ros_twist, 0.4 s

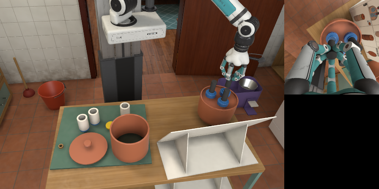R 540 410 248, -1 -1 -100, -3 -100 1, 18, tips 0 -17 145, 17 -6 145, 10 14 146, -10 14 145, -16 -5 145. Base. Camera 1265 -246 922, -71 21 -67, 28 96 1

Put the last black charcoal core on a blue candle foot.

twist: {linear: {x: -0.001, y: 0.000, z: -0.025}, angular: {x: 0.00, y: 0.00, z: 0.00}}
gripper: {position: 0.025}
thumb: {thumb_x: 0.000, thumb_y: 0.000, thumb_z: 0.000}
index: {index_x: 0.000, index_y: 0.000, index_z: 0.000}
middle: {middle_x: 0.000, middle_y: 0.000, middle_z: 0.000}
ring: {ring_x: 0.000, ring_y: 0.000, ring_z: 0.000}
little: {little_x: 0.000, little_y: 0.000, little_z: 0.000}
cmd_vel: {linear: {x: 0.000, y: 0.000}, angular: {z: 0.000}}
